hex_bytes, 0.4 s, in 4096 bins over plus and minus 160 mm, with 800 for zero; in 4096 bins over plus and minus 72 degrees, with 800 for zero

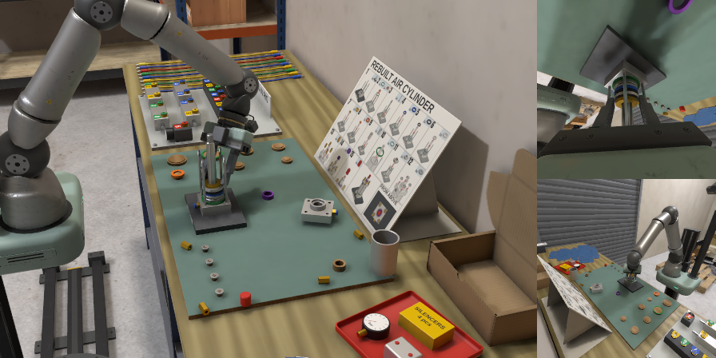R -128 706 1270, -28 82 -49, 87 0 -49, 43. Base. Camera 1667, 0 49 87, 100 1 0

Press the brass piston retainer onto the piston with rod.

7BC80077C7FC6DE8049AC800800800
